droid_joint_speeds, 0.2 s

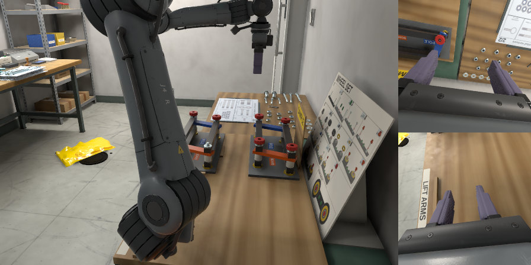R joints 12 42 -70 28 -59 57 138, 150 -382 844, -2 82 -57, 100 2 0, 42. L joints -24 -1 2 125 3 -102 -5, 292 262 1049, 0 0 -100, 0 100 0, 94. Torso joints 696. Base. Camera 296 -898 1267, -17 91 -38, 98 19 -1

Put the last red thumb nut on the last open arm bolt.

[-0.01, -0.01, 0.02, 0.01, -0.01, -0.02, -0.01, 0.55, 0.00, 0.00, 0.02, 0.01, 0.00, 0.00, -0.02, 0.00, 0.000, 0.004, -0.266, -0.01]
